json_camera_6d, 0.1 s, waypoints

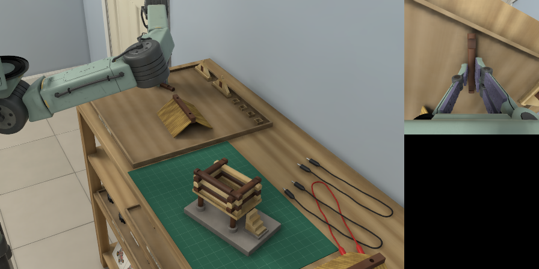R -142 -182 1608, -1 83 56, 65 -42 63, 13. Base. Camera 779, 1 -83 -56
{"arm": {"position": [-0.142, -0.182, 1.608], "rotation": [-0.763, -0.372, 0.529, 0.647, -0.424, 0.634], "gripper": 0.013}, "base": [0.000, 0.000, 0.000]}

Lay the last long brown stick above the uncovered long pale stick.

{"arm": {"position": [-0.141, -0.190, 1.600], "rotation": [-0.762, -0.367, 0.533, 0.647, -0.421, 0.636], "gripper": 0.000}, "base": [-0.001, 0.000, 0.000]}
